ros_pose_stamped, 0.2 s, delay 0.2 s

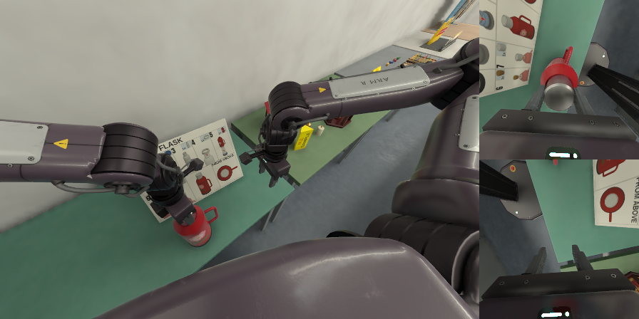R 371 -202 212, 0 0 -100, 99 17 0, 51. L 327 78 226, -1 1 -100, -89 -46 0, 54. Base. Head -18 52. Camera 127 -24 680, 58 -19 -79, -31 -95 0
right_pose: {position: {x: 0.3710, y: -0.2017, z: 0.2122}, orientation: {x: -0.643, y: -0.766, z: -0.001, w: 0.002}}
right_gripper: {position: 0.0514}
left_pose: {position: {x: 0.3268, y: 0.0780, z: 0.2263}, orientation: {x: -0.854, y: 0.520, z: 0.006, w: 0.001}}
left_gripper: {position: 0.0540}
base: {forward: 0.0000, left: 0.0000, turn_left: 0.000}
head: {pan: -0.313, tilt: 0.908}

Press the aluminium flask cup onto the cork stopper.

right_pose: {position: {x: 0.3711, y: -0.2015, z: 0.2122}, orientation: {x: -0.643, y: -0.766, z: -0.001, w: 0.002}}
right_gripper: {position: 0.0516}
left_pose: {position: {x: 0.3261, y: 0.0780, z: 0.2238}, orientation: {x: -0.853, y: 0.521, z: 0.002, w: 0.003}}
left_gripper: {position: 0.0740}
head: {pan: -0.310, tilt: 0.908}
